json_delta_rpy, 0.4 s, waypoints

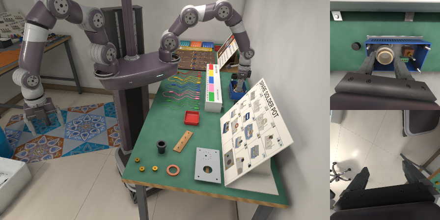R 238 -499 940, 0 0 -100, 0 100 0, 94. L 300 551 867, 1 1 -100, -64 77 0, 54. Base. Camera 1022 -396 1482, -70 40 -58, 50 87 0

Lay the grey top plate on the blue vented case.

{"left": {"position": {"x": 0.0, "y": -0.1, "z": 4.2}, "rotation": {"roll": -0.3, "pitch": 0.4, "yaw": 0.1}}}
